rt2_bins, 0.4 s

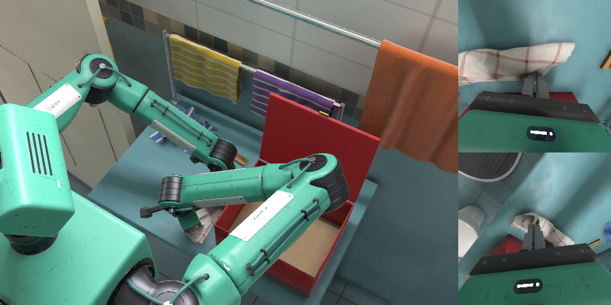R 405 -25 64, 20 0 -98, 54 83 11, 2. L 538 -57 14, -1 -7 -100, 98 -18 1, 7. Base. Camera -87 -480 1328, 48 31 -82, 53 -85 -1

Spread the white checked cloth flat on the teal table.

0 128 128 128 128 128 128 244 126 128 128 128 129 128 240 128 128 128
